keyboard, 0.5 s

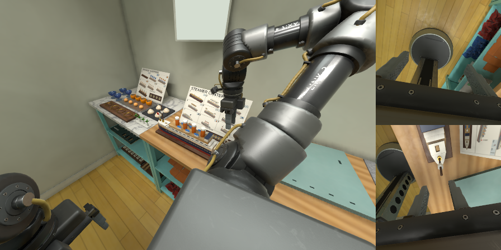R 181 303 436, 12 99 -8, 59 -1 81, 40. L -228 363 51, 0 100 0, 45 0 89, 110. Base. Head -63 35. Camera 552, 0 58 81, 100 0 0

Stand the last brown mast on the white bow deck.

R> a6 r42 s23
